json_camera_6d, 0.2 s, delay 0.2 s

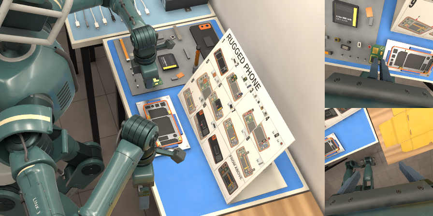R -51 177 1257, -2 61 79, 14 79 -60, 110. L -43 -79 1680, 5 59 80, 29 76 -58, 7. Base. Camera 1360, 2 -61 -79
{"right": {"position": [-0.051, 0.177, 1.257], "rotation": [0.989, -0.100, 0.107, 0.145, 0.787, -0.600], "gripper": 0.110}, "left": {"position": [-0.043, -0.079, 1.680], "rotation": [0.956, -0.263, 0.132, 0.290, 0.761, -0.580], "gripper": 0.007}, "base": [0.000, 0.000, 0.000]}

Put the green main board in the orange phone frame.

{"right": {"position": [-0.051, 0.177, 1.257], "rotation": [0.989, -0.100, 0.107, 0.145, 0.788, -0.599], "gripper": 0.110}, "left": {"position": [-0.029, -0.003, 1.648], "rotation": [0.957, -0.217, 0.193, 0.290, 0.761, -0.580], "gripper": 0.005}, "base": [0.000, 0.000, 0.000]}
